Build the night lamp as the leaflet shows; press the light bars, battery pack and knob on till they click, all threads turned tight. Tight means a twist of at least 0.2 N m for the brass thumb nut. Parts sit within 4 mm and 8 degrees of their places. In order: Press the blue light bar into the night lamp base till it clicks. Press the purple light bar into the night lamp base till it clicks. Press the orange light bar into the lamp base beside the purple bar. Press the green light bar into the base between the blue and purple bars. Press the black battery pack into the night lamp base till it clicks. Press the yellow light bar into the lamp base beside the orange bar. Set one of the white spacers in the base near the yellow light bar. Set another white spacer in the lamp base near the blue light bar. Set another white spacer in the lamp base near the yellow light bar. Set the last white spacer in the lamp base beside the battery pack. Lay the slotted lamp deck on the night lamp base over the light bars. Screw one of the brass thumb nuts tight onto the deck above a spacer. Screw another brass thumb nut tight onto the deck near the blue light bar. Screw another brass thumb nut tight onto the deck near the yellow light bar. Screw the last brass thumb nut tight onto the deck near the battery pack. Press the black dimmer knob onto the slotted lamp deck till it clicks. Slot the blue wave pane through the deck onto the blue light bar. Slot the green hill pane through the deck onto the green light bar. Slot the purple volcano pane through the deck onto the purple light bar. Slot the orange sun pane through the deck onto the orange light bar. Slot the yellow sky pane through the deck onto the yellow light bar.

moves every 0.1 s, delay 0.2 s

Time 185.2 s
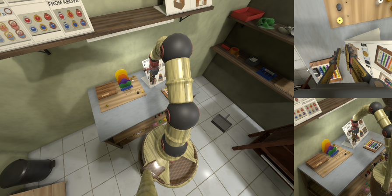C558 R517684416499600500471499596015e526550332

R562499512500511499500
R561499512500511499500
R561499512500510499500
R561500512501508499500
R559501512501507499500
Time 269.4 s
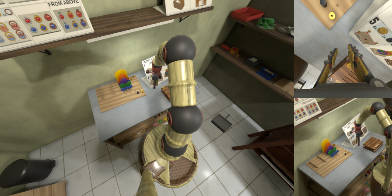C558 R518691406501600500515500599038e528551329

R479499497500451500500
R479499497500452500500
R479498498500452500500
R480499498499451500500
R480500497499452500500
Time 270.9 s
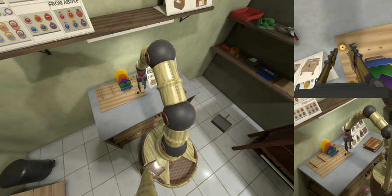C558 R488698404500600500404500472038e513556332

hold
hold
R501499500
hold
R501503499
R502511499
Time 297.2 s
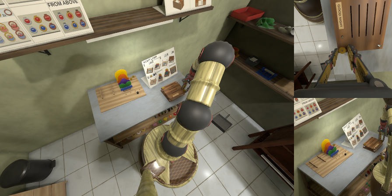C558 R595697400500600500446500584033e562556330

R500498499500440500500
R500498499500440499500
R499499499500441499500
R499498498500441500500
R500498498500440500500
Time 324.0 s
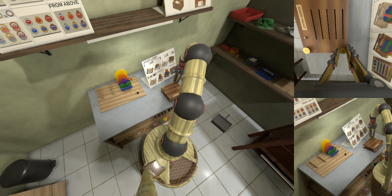C558 R578697429500600498457501590024e555567347

R500499502502560500500
R501499502502559500500
R501499501502559500500
R501499501502560499500
R501499500501560499500
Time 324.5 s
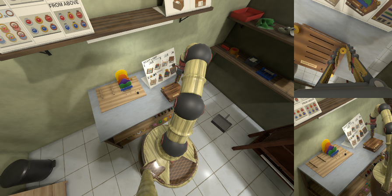C558 R578697429499600499562501578024e556567347

R501499500501556499510
R500499500501535499509
hold
R500499499501502499500
hold
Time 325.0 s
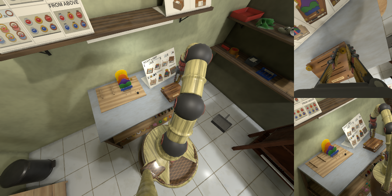C558 R578697429499600500600501503026e556567347

R500496498
hold
hold
hold
R499498499500475500500
R498498499500450500500
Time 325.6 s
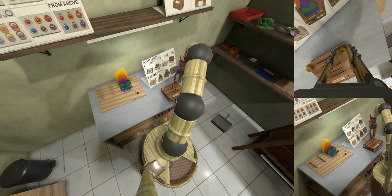C558 R578697429500600500600500502033e555566346

R498498499500441500500
R499498498500441500500
R500498498500440500500
R500498499500440499500
R500498499500441499500
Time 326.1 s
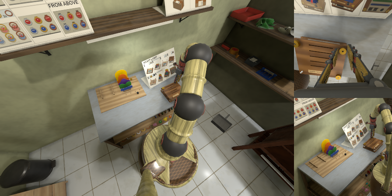C558 R578697429500600500567500574033e555567346

R500498499500441500500
R500498498500440500500
R500498498500440500500
R499498499500441500500
R499498499500441500500
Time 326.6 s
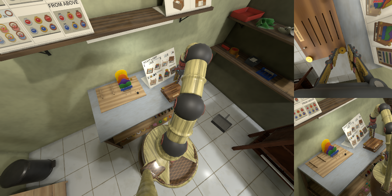C558 R578697429500600500462500592033e555567346

R500499499500440499500
R500498499500440499500
R500498498500440500500
R500498498500441500500
R500498499500441500500
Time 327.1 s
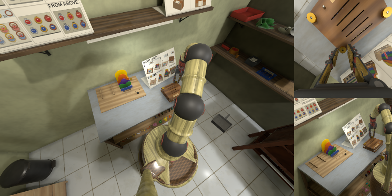C558 R578697429500600500400500494033e555567346

R499498499500440500500
R499498499501440500500
R499498498501441500500
R500498498500441499500
R500498499500440499500
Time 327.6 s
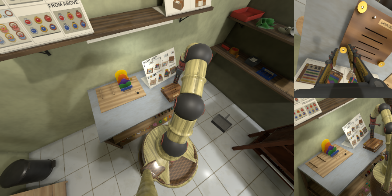C558 R578697429500600500452500412033e555567346

R499498499500440500500
R500498499500445500489
R500498499501466500500
R500498499501488500500
hold
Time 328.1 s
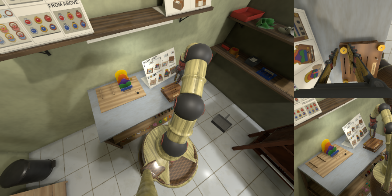C558 R578697429500600500556500417033e555567346

hold
R499498499500500500500
R498498500500504500500
R498498500500525500500
R498498500501548500500
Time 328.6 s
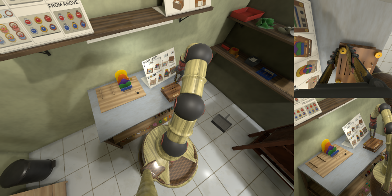C558 R578697429500600500564500423025e555567346

R498498500501558500500
R498498500501560501500
R498498501500561501500
R498498501500561501500
R498498501501561501500
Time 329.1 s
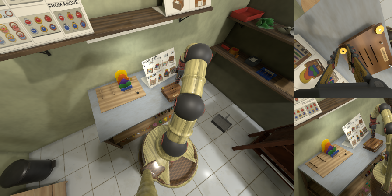C558 R578697429500600500490500400025e555567346

R498498501501561500500
R499498501501561500500
R499498501501560500500
R499498501501560501500
R499498501501561501500
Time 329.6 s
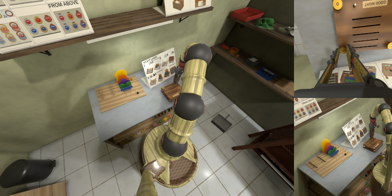C558 R578697429501600499403500477024e555567347

R499498501501561500500
R499498501501561500500
R499498501502561500500
R499497501502561500500
R499497501501560500500
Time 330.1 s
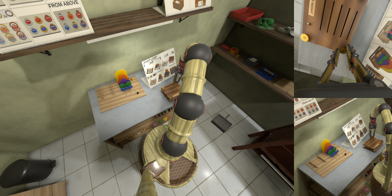C558 R578697429500600499437501578024e555567347

R499497501501560501500
R499497501502561500500
R499497501501561500500
R499497501501561500500
R499498501501557500500
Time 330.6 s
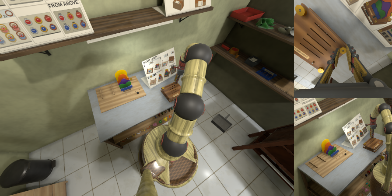C558 R578697429500600499532501595024e555567346

R499497501502536500500
hold
hold
hold
R499497501501501500509
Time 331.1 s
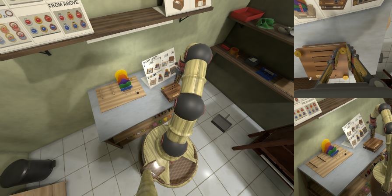C558 R578697429500600500589500546024e555567346

hold
hold
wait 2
R499498499500500500500
hold
hold
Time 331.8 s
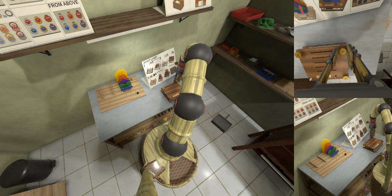C558 R578697429500600500589500546033e555567346

R500498499501487500500
R500498499500463500500
R500498498500446500500
R500498499500441500500
R500498498500440499500
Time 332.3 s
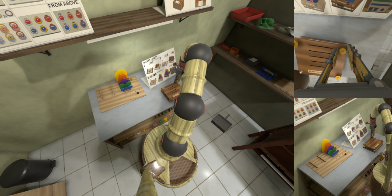C558 R578697429500600500567500574033e555567346

R499498499500440499500
R499498499500441500500
R500498499500441500500
R500498498500440500500
R500498498500440500500
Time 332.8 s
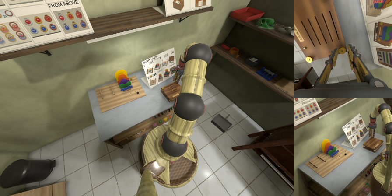C558 R578697429500600500462500593033e555567346

R500498499500441500500
R500498499500441499500
R499498499500440499500
R499498498500440500500
R500498498500441500500
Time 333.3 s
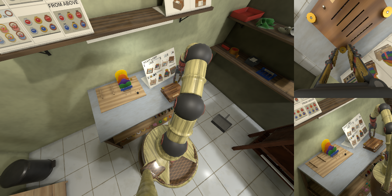C558 R578697429500600500400500506033e555567346

R500498499501441500500
R500498499501440500500
R500498499500440499500
R499498498500441499500
R499498499500441500500
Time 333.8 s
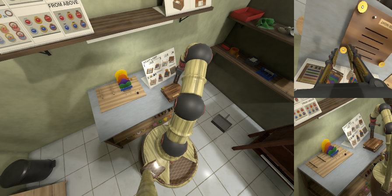C558 R578697429500600500452500412033e556567346

R500498499500440500500
R500498499500440499500
R499498498501454499488
R499498498501478500500
hold
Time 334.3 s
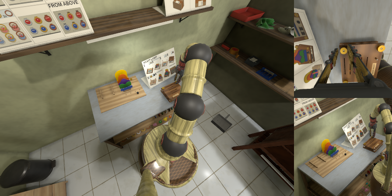C558 R578697429500600500556500417033e555567346

hold
hold
hold
R499498500500500500500
hold
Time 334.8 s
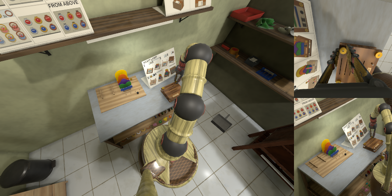C558 R578697429500600500565500424024e555566346

R499498500500513500500
R499498500500537500500
R499498500501554500500
R499498500501560500500
R498498500501561501500
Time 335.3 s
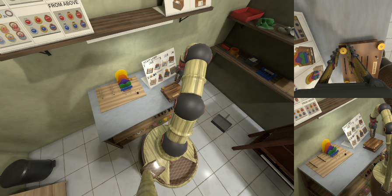C558 R578697429500600499534499406024e555567346

R498498500501560501500
R499498500501560501500
R499498501500561501500
R499498501500561501500
R498498501501560500500
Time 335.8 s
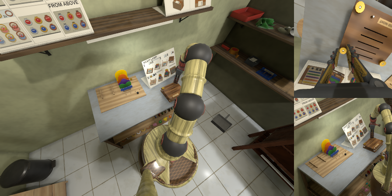C558 R578697429500600500430500428024e555567346

R498498501501560500500
R499498501501561501500
R499498500501561501500
R499498500501561500500
R498498501501560500500
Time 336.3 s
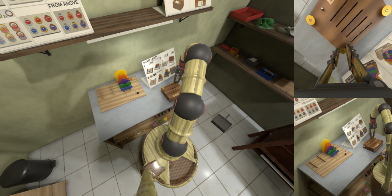C558 R578697429500600499410500543024e555567347

R498498501501560500500
R498498501501561500500
R499498501502561500500
R499498501502560500500
R499498501501560501500
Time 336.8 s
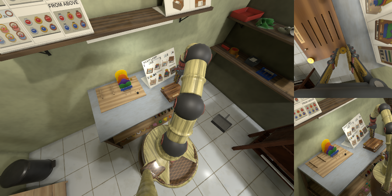C558 R578698429500600499499501600024e555567347

R499498501501561501500
R499498501501561500500
R499498501501547500500
R499498501501523500500
hold
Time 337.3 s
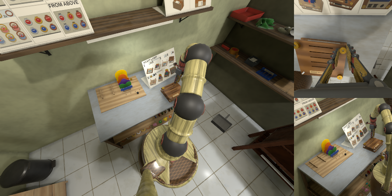C558 R578698429500600499583501556024e555567347

hold
R499497501501501500510
R499497501501501500509
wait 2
R500498499501500500500
hold
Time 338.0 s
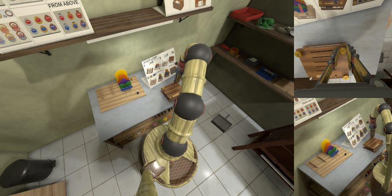C558 R578697429500600499589501546027e555567347

R500498498501496500500
R499498498500475500500
R499498498500453499500
R500498499500442499500
R500498499500440500500
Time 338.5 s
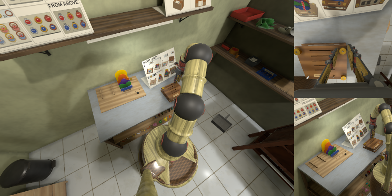C558 R578697429500600500581500559033e555567346

R500498499500441500500
R500498498500441500500
R499498498500440500500
R499498499500440499500
R500498499500441499500
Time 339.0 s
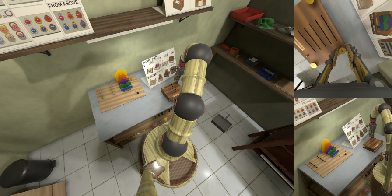C558 R578697429500600500484500599033e555567346

R500498499500441500500
R500498499500440500500
R500498499500440500500
R499498498500441500500
R499498498500441499500
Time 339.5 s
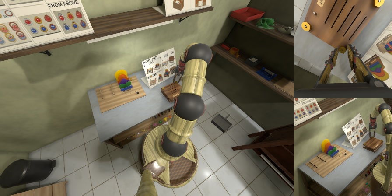C558 R578697429500600500404500528033e555567346

R500498499501440499500
R500498499500440500500
R500498498500441500500
R500498499500441500500
R499498499500440499500
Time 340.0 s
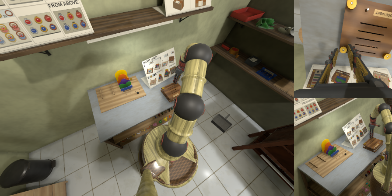C558 R578697429500600500434500425033e556567346

R499498499501440499500
R499498498500441500500
R500498498500445500488
R500498499500465500500
hold
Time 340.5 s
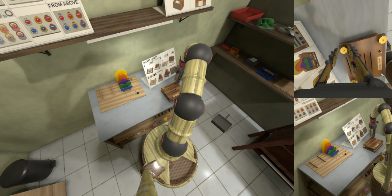C558 R578697429500600500538500408033e555567346

R500498499500498500500
hold
R499498500
R499498500501505500500
R499498500501525500500
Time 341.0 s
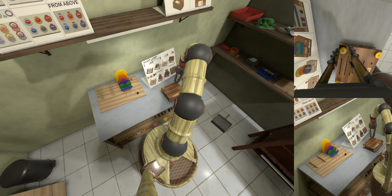C558 R578697429500600499565500424024e555567346

R499498500501548500500
R499498500501558500500
R499498500501560501500
R498498500501561501500
R498498500500561501500
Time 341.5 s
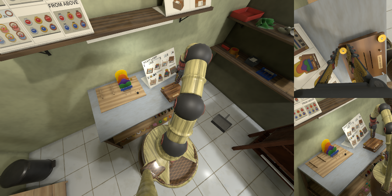C558 R578697429501600500513500401024e555567346

R499498501500561500500
R499498500501561500500
R499498500501560501500
R499498500501560501500
R499498500501561501500
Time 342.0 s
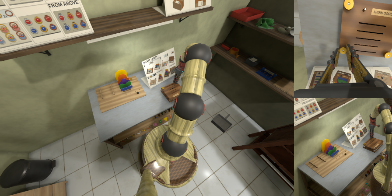C558 R578698429501600499416500446024e555567346

R499498500501561500500
R498498500501561500500
R498498501501561501500
R498498501501560501500
R499498501501560501500
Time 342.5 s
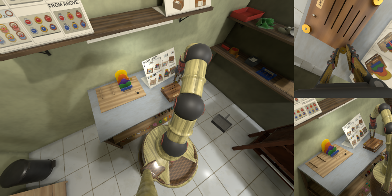C558 R578698429501600499421501562024e555567347

R499498501501561501500
R499498501501561500500
R498498501501561500500
R498498501502561500500
R499498501502560500500
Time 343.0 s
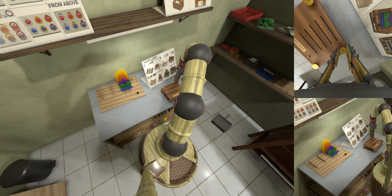C558 R578698429500600499510501599024e555567347

R499498501501556500500
R499498501501536501500
hold
R499498501501503500500
hold
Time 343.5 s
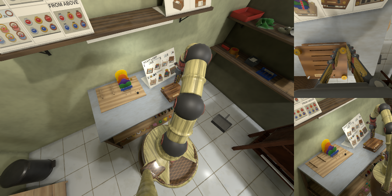C558 R578698429500600499588500548024e555567347

hold
R499498501501500500509
hold
hold
hold
R500498498
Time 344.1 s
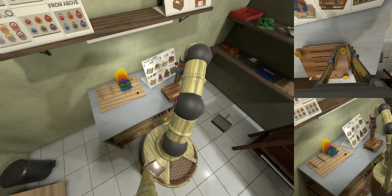C558 R578698429500600499589500546024e555567347

hold
R500497498501496500500
R500498498500476500500
R500498498500453500500
R500498499500442500500
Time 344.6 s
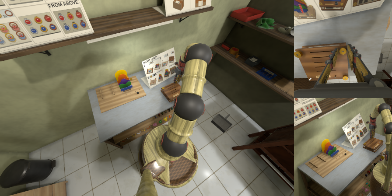C558 R578698429500600500588500548033e555567346

R499498499500441499500
R499498499500441499500
R499498498500440500500
R500498498500440500500
R500498499500440500500
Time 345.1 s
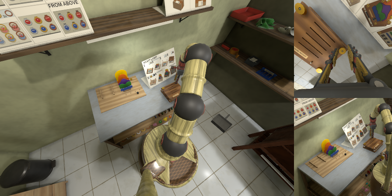C558 R578698429500600500506500600033e555567346

R500498499500441500500
R500498499500441500500
R500498499500440499500
R500498499500440499500
R499498498500441500500
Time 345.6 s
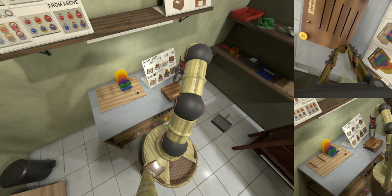C558 R578698429500600500413500549033e556567346

R500498498500441500500
R500498499500440500500
R500498499500440500500
R499499499501441500500
R499499499501441499500
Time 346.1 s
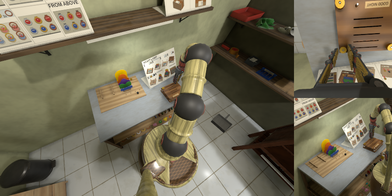C558 R578698429500600499426499433033e556567346

R500498498500440499500
R500497498500440500500
R500498499500441500500
R499498499500445500467
R499498499500465500500
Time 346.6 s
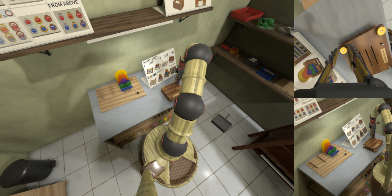C558 R578698429500600500528500404033e556567346

R500498499501487500500
R500498498
hold
hold
hold
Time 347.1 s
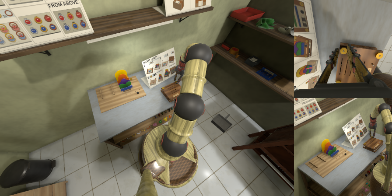C558 R578698429500600500565500424025e555567346

hold
hold
hold
R499497500500505500500
R499497500500525500500
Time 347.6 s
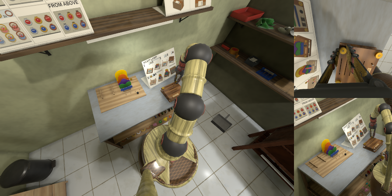C558 R578698429500600500565500424024e555567346

R499498500500547500500
R499498500500558500500
R498497500500561500500
R498497500500561500500
R498497501501560501500
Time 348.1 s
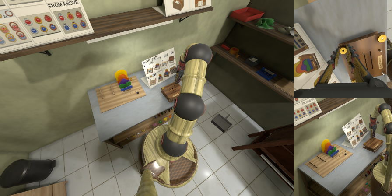C558 R578698429500600500513500401023e555567346

R498498501501560501500
R499498501501561501500
R499498501501561501500
R499498501501561501500
R499498501501560500500
